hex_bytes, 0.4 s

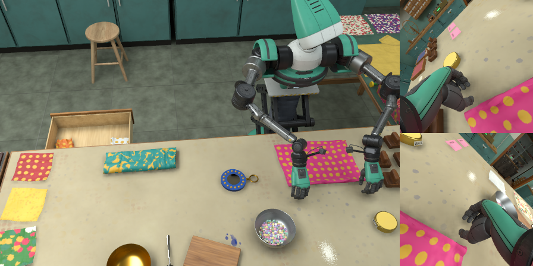R 460 1385 886, 0 100 0, 10 0 -99, 24, tips 15 27 125, 21 66 126, 4 66 125, -12 67 122, -28 69 109. L 750 1387 915, 0 100 1, -9 -1 100, 25, tips 15 -27 124, 21 -67 125, 4 -67 126, -12 -67 122, -28 -69 109. Base. Camera 2270, 1 75 66, 100 -1 0

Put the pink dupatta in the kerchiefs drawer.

8187786747FE7FE61186080079980080086C80080086E8028008678007FF86D80084091B6698057FD9D483E80086D80080079480080079480080079E800802791802800800800
